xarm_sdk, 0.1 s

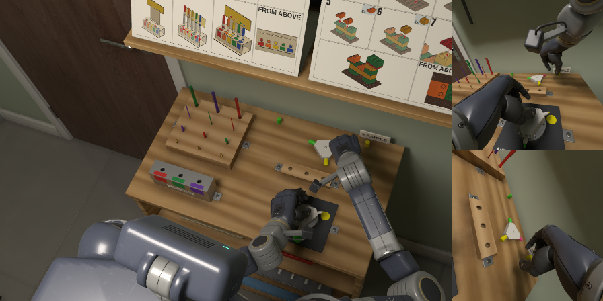R 628 -113 83, 30 -15 -94, 75 65 14, 15, tips 15 26 124, 15 68 125, 6 43 74, -10 40 66, -21 39 60. L 465 -53 71, 50 -34 -80, -83 -47 -32, 10, tips 15 -29 124, 16 -65 125, 6 -44 74, -10 -40 66, -21 -39 59. Base. Camera -105 -265 1445, 41 30 -86, 38 -91 -14
right.set_servo_cartesian([627.6, -113.0, 82.8, 171.7, 17.6, 128.1])
right.set_gripper_position(132)
right.move_thumb(14.7, 25.5, 124.4)
right.move_index(15.0, 67.6, 125.3)
right.move_middle(6.2, 43.4, 74.2)
right.move_ring(-9.9, 40.2, 66.3)
right.move_little(-21.3, 39.0, 59.8)
left.set_servo_cartesian([465.3, -52.8, 71.2, -158.3, -31.2, -72.0])
left.set_gripper_position(93)
left.move_thumb(15.3, -28.8, 124.2)
left.move_index(15.6, -64.8, 125.1)
left.move_middle(6.4, -43.7, 74.3)
left.move_ring(-9.7, -40.0, 65.6)
left.move_little(-21.1, -39.0, 59.4)
base.move(0.0, 0.0, 0.0)

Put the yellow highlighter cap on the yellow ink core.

right.set_servo_cartesian([650.4, -121.2, 76.3, 171.8, 24.4, 134.6])
right.move_thumb(15.1, 25.3, 124.3)
right.move_index(14.8, 68.0, 125.0)
right.move_middle(6.1, 43.4, 74.6)
right.move_ring(-9.9, 39.8, 66.2)
right.move_little(-20.7, 39.0, 59.9)
left.set_servo_cartesian([465.4, -52.3, 65.5, -158.6, -31.1, -71.6])
left.set_gripper_position(95)
left.move_thumb(15.5, -28.9, 124.2)
left.move_index(15.5, -65.4, 125.1)
left.move_middle(6.3, -43.6, 74.0)
left.move_ring(-9.8, -40.0, 65.7)
left.move_little(-21.7, -39.0, 59.5)
base.move(-0.1, -0.1, 0.0)
